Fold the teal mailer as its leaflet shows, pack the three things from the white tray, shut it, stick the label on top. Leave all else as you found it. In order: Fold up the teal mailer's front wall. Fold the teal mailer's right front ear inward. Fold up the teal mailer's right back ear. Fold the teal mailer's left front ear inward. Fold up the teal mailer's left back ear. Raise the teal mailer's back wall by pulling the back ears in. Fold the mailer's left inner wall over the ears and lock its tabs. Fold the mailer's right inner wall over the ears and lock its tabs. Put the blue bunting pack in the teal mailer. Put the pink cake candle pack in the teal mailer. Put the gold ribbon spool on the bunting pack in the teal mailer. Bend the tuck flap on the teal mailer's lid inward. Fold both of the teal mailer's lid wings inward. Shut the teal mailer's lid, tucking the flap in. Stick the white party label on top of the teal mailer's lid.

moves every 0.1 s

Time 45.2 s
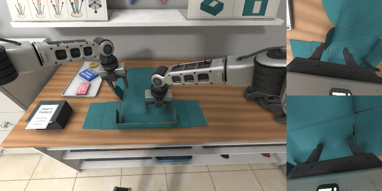C547 R515624338500600501600500503081e571538304 L472606359514599501599486504060e415537308 E504548

L521512500499501504500
L515516500500501504500
L514520500
L519523500
L520528500
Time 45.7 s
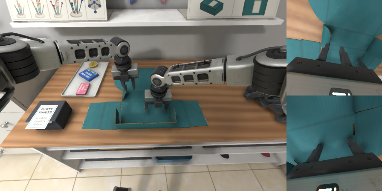C547 R515624338500600501600500503081e570538304 L484607359509600502600490503035e426537311 E504548

L516533500
L509534500498500501500
L502534500
L506524502
L506517501
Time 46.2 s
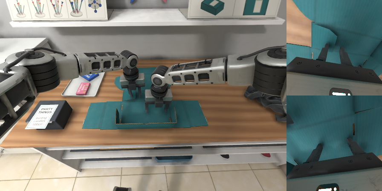C547 R515624337500600500600500503081e571538303 L489621359509600500600491503036e435544311 E504548

L503511501
hold
hold
L500503501
L496494501
L490483501e486485501
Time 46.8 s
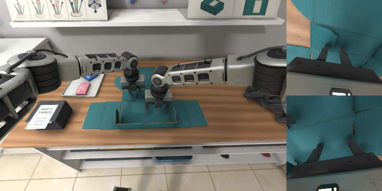C547 R515624337500600500600500503081e570538303 L489620359508600500600491503036e435545311 E504548

L475473501
L462473502499500501500
L463488508493500503500
L472505513487501505500
L483512513487501505500
